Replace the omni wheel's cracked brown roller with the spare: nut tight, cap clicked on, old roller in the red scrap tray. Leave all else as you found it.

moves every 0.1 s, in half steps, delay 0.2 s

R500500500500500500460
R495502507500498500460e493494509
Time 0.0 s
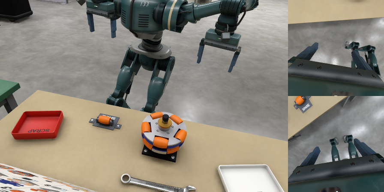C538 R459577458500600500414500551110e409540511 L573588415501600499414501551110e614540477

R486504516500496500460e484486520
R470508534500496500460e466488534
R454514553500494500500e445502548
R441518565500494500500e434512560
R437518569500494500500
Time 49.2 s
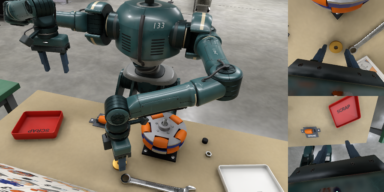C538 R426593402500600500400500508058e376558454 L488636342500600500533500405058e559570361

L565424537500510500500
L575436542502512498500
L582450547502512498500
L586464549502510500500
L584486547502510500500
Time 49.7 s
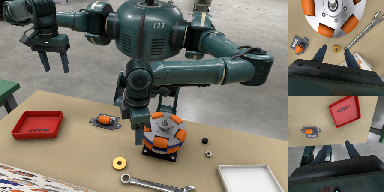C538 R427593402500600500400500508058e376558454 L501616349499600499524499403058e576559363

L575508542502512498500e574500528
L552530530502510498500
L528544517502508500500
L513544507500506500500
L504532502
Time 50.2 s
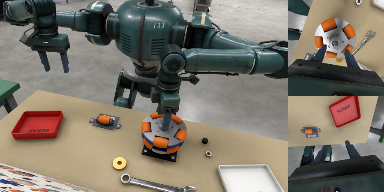C538 R427593402500600500400500508058e376558454 L522611362500600500514500401058e596558370

hold
L498504500
hold
L500500500500500500471
hold
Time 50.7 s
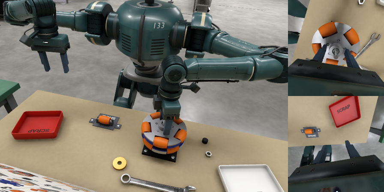C538 R427593402500600500400500508058e376558454 L524619363500600500511500401058e598562370

hold
hold
hold
hold
hold
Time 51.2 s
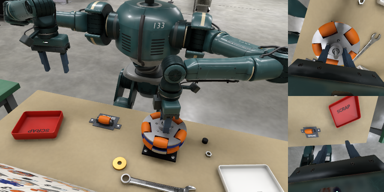C538 R427593402500600500400500508058e376558454 L524619363500600500511500401042e598562370

hold
L500488500
L500476500
L500462500
L500452500
L500446500
L502446500
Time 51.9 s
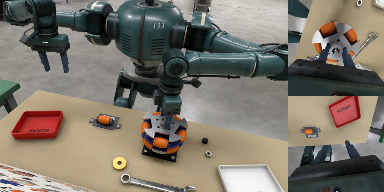C538 R427593402500600500400500508058e376558454 L524613363500600500511500401041e598560370

L514448500
L528454499500502500500
L550470498
L570488498500502498500e561502538
L586508498502504498500e574512550
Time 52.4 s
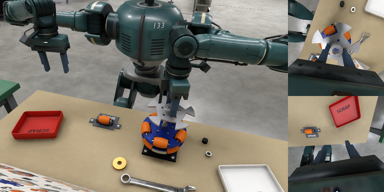C538 R426593402500600500400500508058e376558454 L528600363499600499510500400041e601555373

L597524499
L597536499500502500500
L594544498500502500500
L590548498500502498500
L589552500500502498500
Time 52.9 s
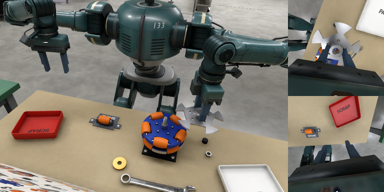C538 R427593402500600500400500508058e376558454 L553605363499600500507500400041e620560387

L585556501500504500500
L582560499
L580564497500502500500
L574568498500502498500
L564570499500502498500
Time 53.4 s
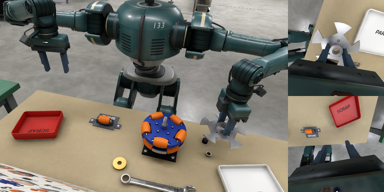C538 R427593402500600500400500508058e376558454 L576621363500600500505500400041e634568408

L554568500500502500500
L534558500500502500500
L516544500
L504528500
L500516500500502500500
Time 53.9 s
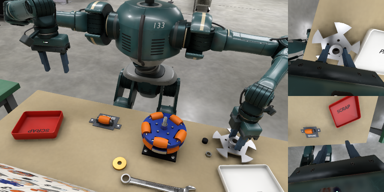C538 R427593402500600500400500508058e376558454 L590639363500600500503500400041e637570418

L500508500
hold
hold
L500502500500498500517
hold
L500500500500500500500
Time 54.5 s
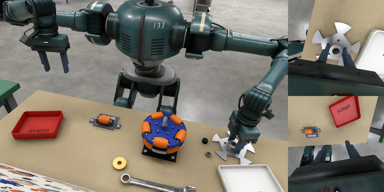C538 R427593402500600500400500508058e376558454 L591642363500600500502500400041e637570418

hold
hold
L500500500
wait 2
L500484500
L496468500
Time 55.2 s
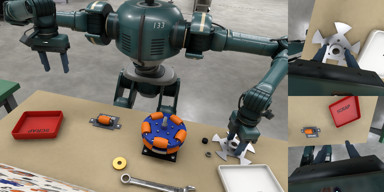C538 R427593402500600500400500508058e376558454 L591642363500600500502500400058e637570418

L482450500
L462438500
L437438499500498500500
L417444499
Re500502500 L407450500502498500500e467486423
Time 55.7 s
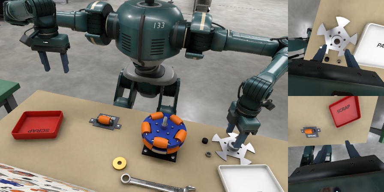C538 R427593402500600500400500508058e376558454 L585630363500600499502499400058e637569417

L403454501
L401460501500498500500
L398466501
L397468499
L397472499500498500500e427474422
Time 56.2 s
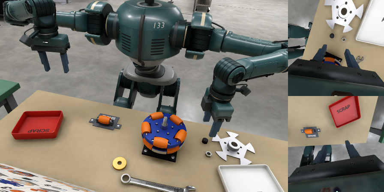C538 R427593402500600500400500508058e376558454 L559618363500600500504500400058e628566397

L396476502e422470428
L395480500500498502500
L393486500
L396494502
L401504501500498500500
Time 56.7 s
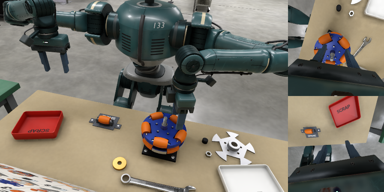C538 R427593402500600500400500508058e376558453 L531611362501600500506500400058e606559375

L415518499
L444534500
L472542501
L492538501
L498528500
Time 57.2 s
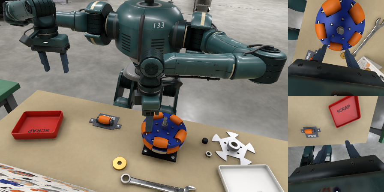C538 R426593402500600500400500508058e376558454 L509615362501600500507500400058e583559365

L500514500500500502500
hold
hold
L502500500500500500473
hold
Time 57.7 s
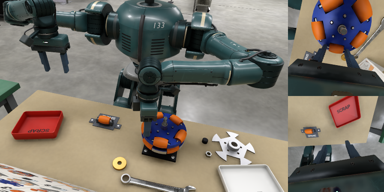C538 R427593402500600500400500508058e376558454 L509620362500600500507500400058e583562364

hold
hold
hold
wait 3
L500488500
L500476500
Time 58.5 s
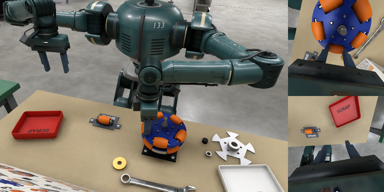C538 R427593402500600500400500508058e376558454 L509620362500600500507500400043e583563364

L500468500
L498470500
L484482502500506500500
L468502504500512500500e467490494
L444524506500514500500e442504488
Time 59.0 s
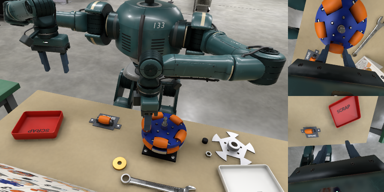C538 R427593402500600500400500508058e376558454 L509614362500600500507500400043e583560364

L427538510500514500500e426518486
L421550513500514500500e418526489
L425556510498514502500e425528494
L437564509498514502500
L451566508500514502500
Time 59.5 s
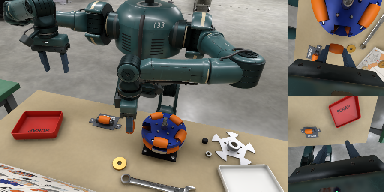C538 R426593402500600500400500508058e376558454 L493621364501600501495501400043e567562362

L472556503500510502500
L490542501
L498526500
L500514500
L500508500
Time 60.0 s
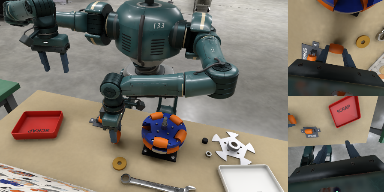C538 R427593402500600500400500508058e376558453 L482637365500600500485500401043e556571362

hold
hold
L502502500500500500515
hold
hold
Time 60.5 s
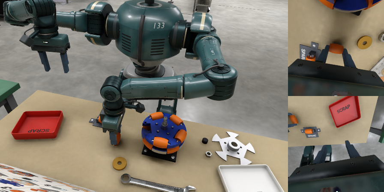C538 R427593402500600500400500508058e376558453 L482639365500600500485500401043e555572362

hold
hold
hold
hold
hold
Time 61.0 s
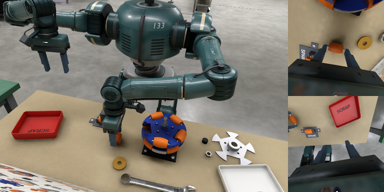C538 R427593402500600500400500508058e376558454 L482639365500600500485500401058e556572362

hold
hold
hold
hold
hold
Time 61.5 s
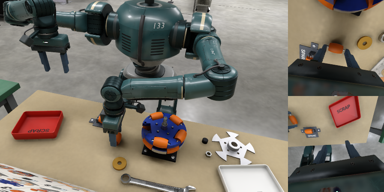C538 R427593402500600500400500508058e376558454 L482639365500600500485500401058e556572362

L500484500
L500462500500502500500
L508434499500506500500
L518412496500510500500
L539408492500512498500
